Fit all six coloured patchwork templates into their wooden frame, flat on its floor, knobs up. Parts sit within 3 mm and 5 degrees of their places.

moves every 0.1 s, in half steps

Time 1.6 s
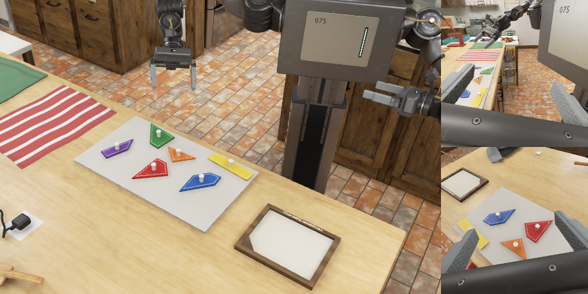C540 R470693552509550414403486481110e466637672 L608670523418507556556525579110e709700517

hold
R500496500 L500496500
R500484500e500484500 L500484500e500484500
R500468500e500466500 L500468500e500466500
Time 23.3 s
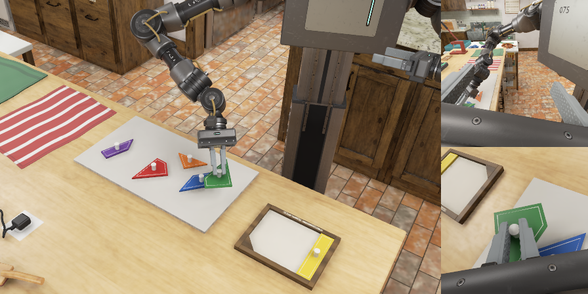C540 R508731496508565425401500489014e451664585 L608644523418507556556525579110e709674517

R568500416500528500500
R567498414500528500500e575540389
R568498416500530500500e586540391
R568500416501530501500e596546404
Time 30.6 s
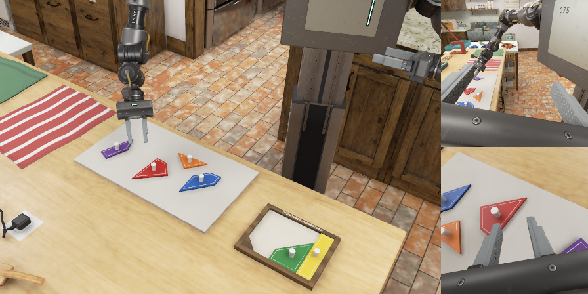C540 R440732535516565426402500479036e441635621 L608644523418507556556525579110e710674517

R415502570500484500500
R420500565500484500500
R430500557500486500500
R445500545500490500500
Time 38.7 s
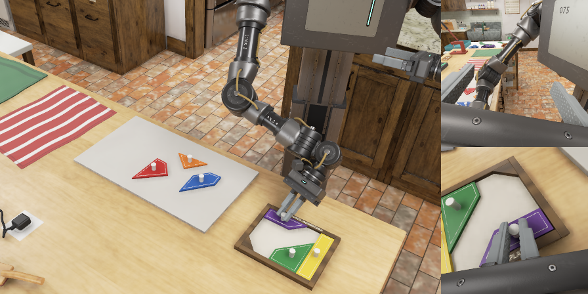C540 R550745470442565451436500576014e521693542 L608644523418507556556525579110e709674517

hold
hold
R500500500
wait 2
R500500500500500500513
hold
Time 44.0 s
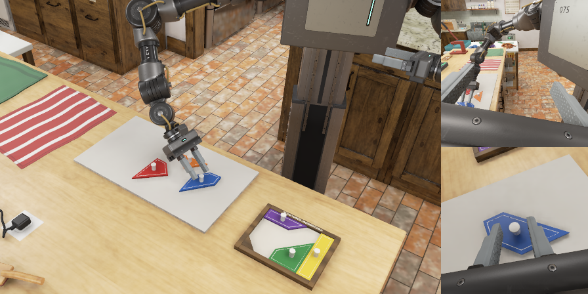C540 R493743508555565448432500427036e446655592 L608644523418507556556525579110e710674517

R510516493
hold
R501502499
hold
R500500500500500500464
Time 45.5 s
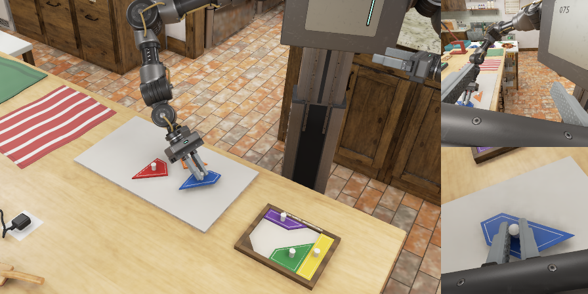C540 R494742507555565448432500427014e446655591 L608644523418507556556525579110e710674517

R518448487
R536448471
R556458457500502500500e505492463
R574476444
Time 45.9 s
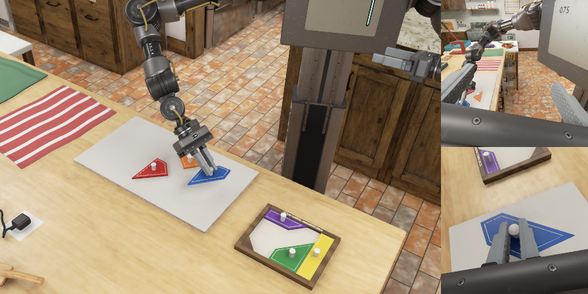C540 R503732501555565448431500427014e446652588 L608644523418507556556525579110e710674517

R583488435500502500500
R585496432500502500500
R587498434500504500500
R584498434500504500500
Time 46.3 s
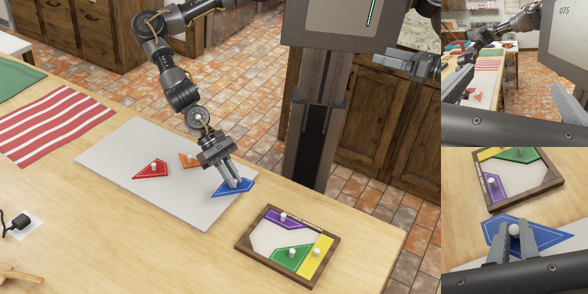C540 R521732487554565447430500429014e452657573 L608644523418507556556525579110e709674517

R584498434500504500500
R585500435
R587500434500504500500
R587500434
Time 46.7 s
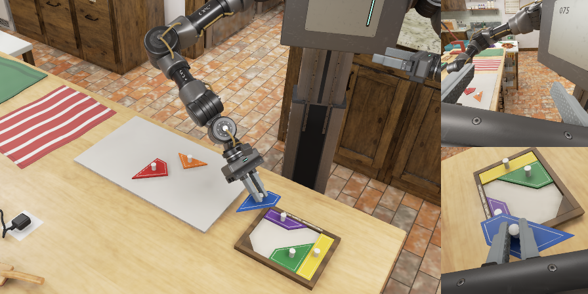C540 R538732473553566446428501430014e463662558 L608644523418507556556525579110e709674517

R587498434499504501500
R587502434
R584508437e577512433
R569520447500502500500e571514447
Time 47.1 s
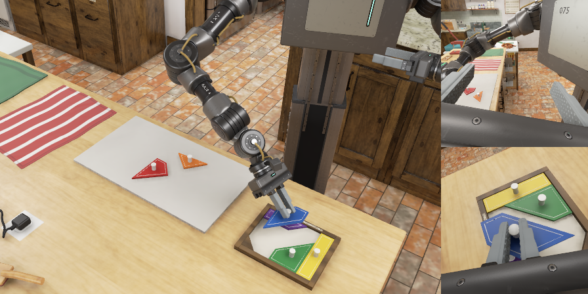C540 R556733460552565445427500431014e478666544 L608644523418507556556525579110e709674517

R556530457500504500500e566520461
R534538474
R518538487
R504530496
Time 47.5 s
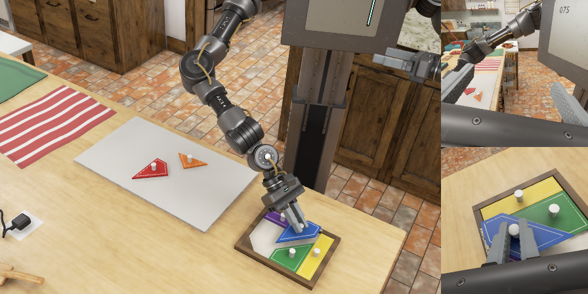C540 R562740455551566444426500432014e489670538 L608644523418507556556525579110e710674517

R500520500
hold
hold
hold
hold
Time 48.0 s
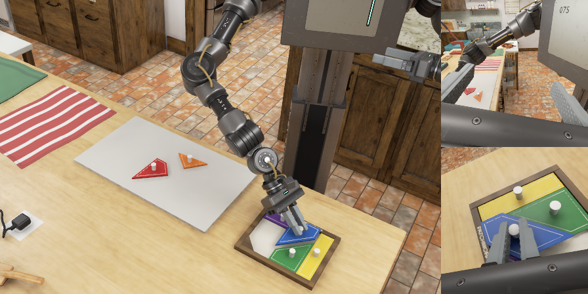C540 R562742455551566444426500432014e490672538 L608644523418507556556525579110e710674517

hold
R500502500
R500504500
R500506500
R500506500
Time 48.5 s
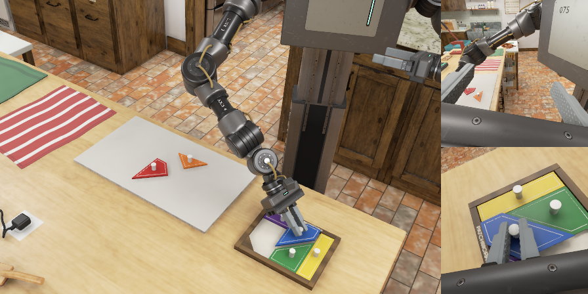C540 R562743455551566444426500432014e490672538 L608644523418507556556525579110e710674517

R500508500
R499510501
R500508500
R501506499
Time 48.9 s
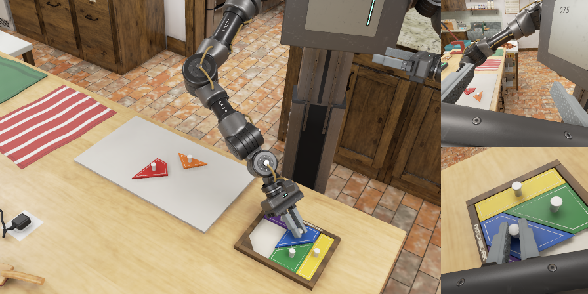C540 R562745455551566444426500432014e491673538 L608644523418507556556525579110e710674517

R503504500
R503504500500498500500
R503502500
hold
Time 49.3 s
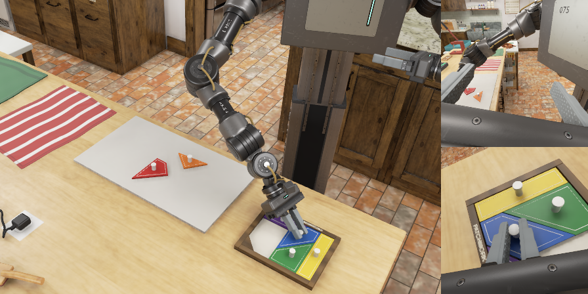C540 R563746455551566445427500432014e492673538 L608644523418507556556525579110e710674517

R501500501
hold
hold
R500500500500500500512
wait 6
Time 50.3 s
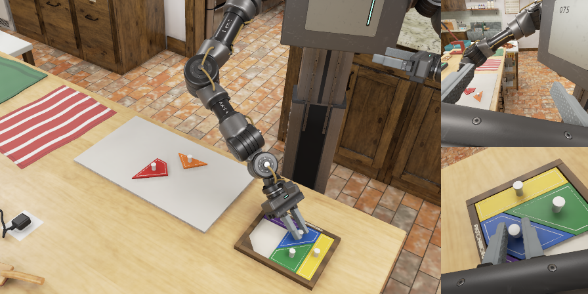C540 R563746455551566445427500432026e492674538 L608644523418507556556525579110e710674517

hold
R499496501
R497484503
R494468506
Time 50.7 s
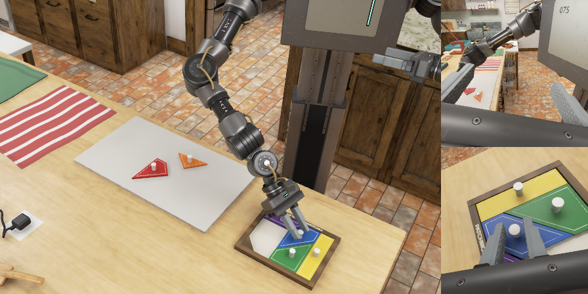C540 R563744455551566445427500432026e491673538 L608644523418507556556525579110e710674517

R487448513500498500500
R476436522501496501509
R459432539506492506500
R443438556509486508500
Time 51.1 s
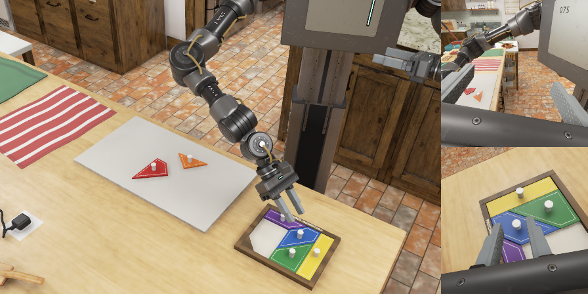C540 R557731461552568448429499429035e482665540 L608644523418507556556525579110e710674517

R427460572513482513500
R418482579514478514500
R415498582514476517500
R413504583514474517500
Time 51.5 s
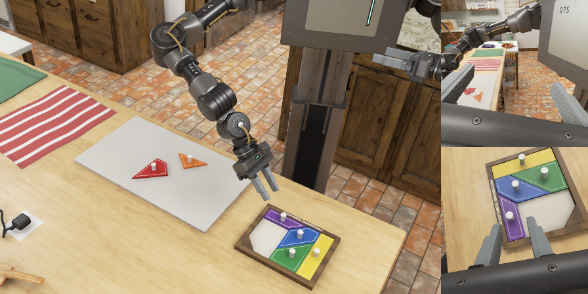C540 R540728477551577462441499419035e468655548 L608644523418507556556525579110e710674517

R413504583514474517500
R412504585514476520500
R412504585512476520500
R411504586512474520500e464458537
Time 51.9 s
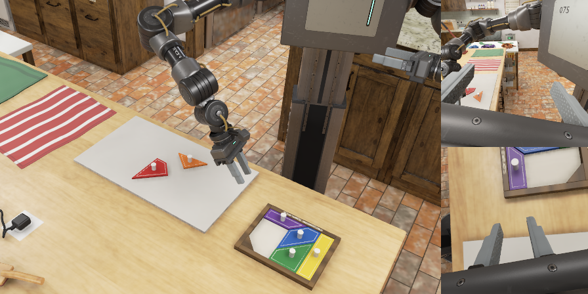C540 R522728494545586477456499410035e459647556 L608644523418507556556525579110e710674517

R412506585512474520500
R412506585510476521500
R411504583509476523500
R409504585509474523500
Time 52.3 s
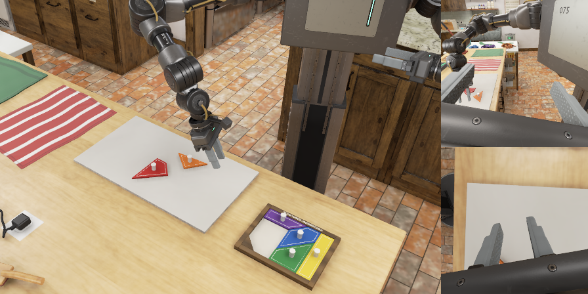C540 R504729510535593489472499404035e452640566 L608644523418507556556525579110e709674517

R412504582507474521500
R413504583507476521500
R422502575506478520500
R434502562503482517500
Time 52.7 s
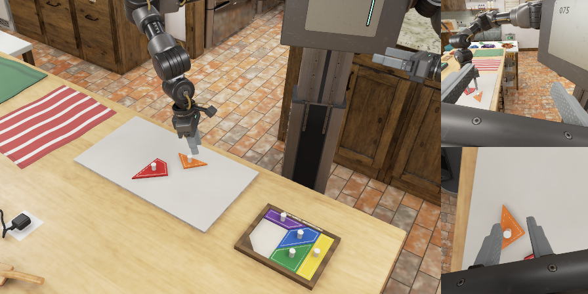C540 R487729526522597497488500401035e447636576 L608644523418507556556525579110e709674517

R451502544502486513500
R466502532502492510500
R483500514501496504500
R494500506
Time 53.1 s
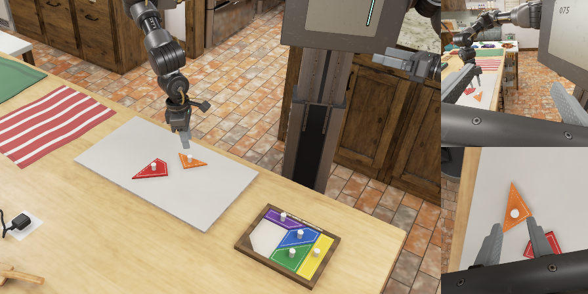C540 R481730531518598499493500400035e445635582 L608644523418507556556525579110e709674517

hold
hold
hold
R503514500
R504528499
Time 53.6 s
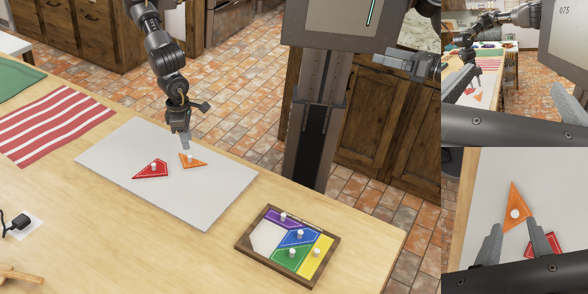C540 R482732532518598499493500400035e445635581 L608644523418507556556525579110e709674517

R506548500
R507556498e508518480
R507556498e510520479
R504546499
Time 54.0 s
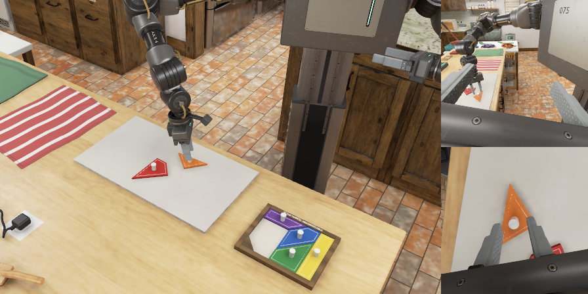C540 R483742531518598499493501400035e447639577 L608644523418507556556525579110e709674517

R504534501
R501522501
hold
hold
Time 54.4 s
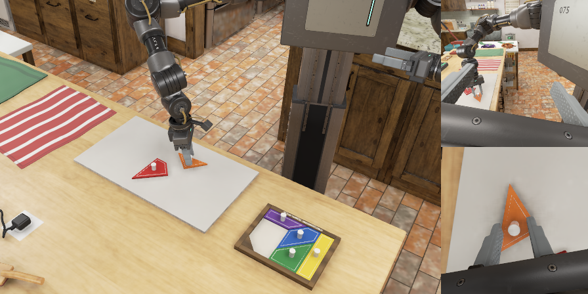C540 R483746531518598499493500400035e448642576 L608644523418507556556525579110e709674517

hold
R500500500500500500465
hold
R501500501
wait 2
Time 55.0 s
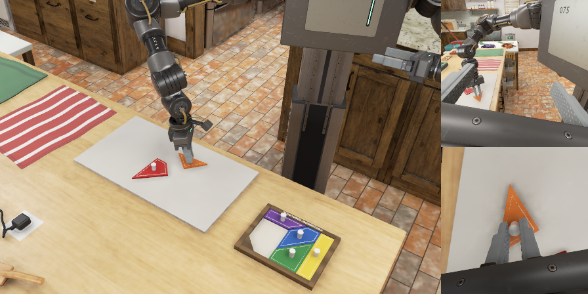C540 R483746531518598499493500400015e447642576 L608644523418507556556525579110e709674517

hold
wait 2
R500486500
R501470499500502500500
R507454493500508500500
